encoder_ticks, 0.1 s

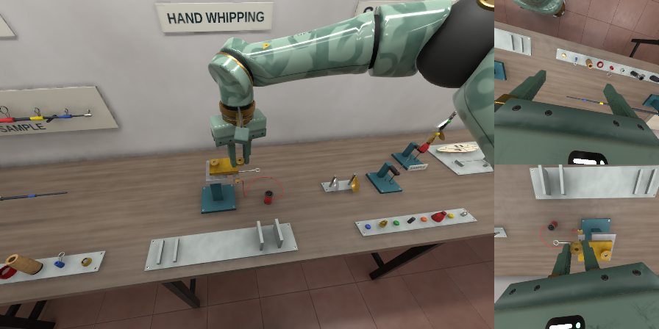R joints 123 13 -113 88 -92 90 -152, 510 -40 205, -1 0 -100, -20 98 0, 22. L joints 150 86 -117 116 156 -139 85, 374 431 283, 0 0 -100, 0 100 0, 110. Torso joints 267. Base. Head -8 45. Camera 176 -11 524, 70 -10 -71, -14 -99 0
3453,2200,766,3044,1000,3072,320,22,3756,3021,715,3373,3828,470,3018,110,267,0,0,2048,1956,2561

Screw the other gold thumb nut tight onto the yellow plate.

3428,2148,758,2942,1002,3079,214,0,3757,3022,715,3374,3829,469,3019,110,267,0,0,2048,1956,2560
